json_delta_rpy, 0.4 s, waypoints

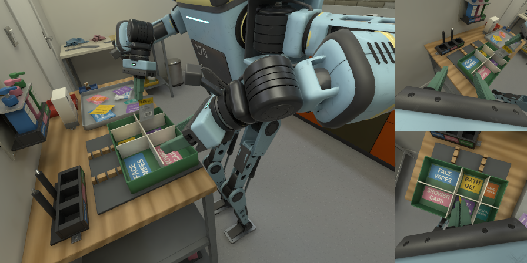R 372 -17 1028, 31 22 -93, 57 -82 -1, 1. L 359 364 1096, 56 -61 -57, -73 -68 2, 60. Base. Camera 440 701 1352, -29 -75 -59, -90 42 -9

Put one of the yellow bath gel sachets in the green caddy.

{"right": {"position": {"x": 2.3, "y": -15.9, "z": 1.9}, "rotation": {"roll": 0.0, "pitch": 0.1, "yaw": -17.9}, "grip": 0.00}, "left": {"position": {"x": 0.3, "y": -0.3, "z": 0.2}}, "base": {"forward": -0.1, "left": -0.1, "turn_left": 0.0}}
